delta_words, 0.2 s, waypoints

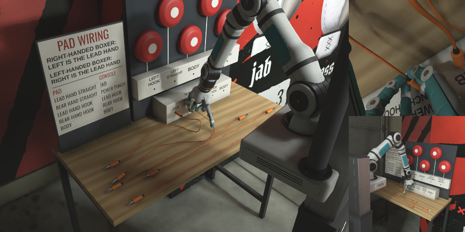R 107 890 1366, -21 94 26, -60 -34 73, 90, tips 0 -119 127, 9 2 146, 13 15 152, -13 15 152, -9 2 146. Base. Camera 942, 0 56 83, 100 -1 0

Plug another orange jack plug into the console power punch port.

R up 1 tipaway 0 open 6t500500500i506496501m504506500r497506500l494496501 B500500500
